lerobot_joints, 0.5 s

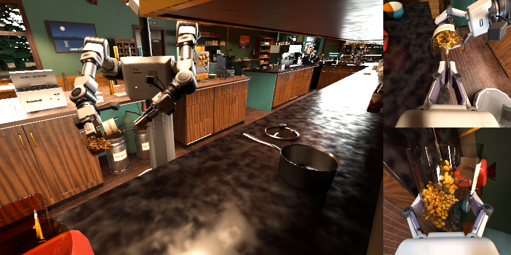R joints 117 -17 65 115 -24 -14, 818 26 175, 70 52 -50, 55 6 83, 88. L joints 126 6 77 73 -48 62, 741 140 212, 41 -72 -56, -86 -50 1, 7. Torso joints 735. Camera 1312 348 434, -92 -5 -39, -5 100 -2
{"right_j1.pos": 116.9, "right_j2.pos": -17.5, "right_j3.pos": 65.4, "right_j4.pos": 114.9, "right_j5.pos": -24.4, "right_j6.pos": -14.5, "right_grip.pos": 92, "left_j1.pos": 125.9, "left_j2.pos": 5.6, "left_j3.pos": 77.3, "left_j4.pos": 73.3, "left_j5.pos": -48.2, "left_j6.pos": 62.3, "left_grip.pos": 7, "t1.pos": 735.4}

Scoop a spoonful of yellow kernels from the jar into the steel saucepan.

{"right_j1.pos": 117.0, "right_j2.pos": -17.5, "right_j3.pos": 65.5, "right_j4.pos": 115.0, "right_j5.pos": -24.5, "right_j6.pos": -14.5, "right_grip.pos": 81, "left_j1.pos": 126.1, "left_j2.pos": 5.9, "left_j3.pos": 77.6, "left_j4.pos": 73.1, "left_j5.pos": -48.1, "left_j6.pos": 62.0, "left_grip.pos": 0, "t1.pos": 735.5}
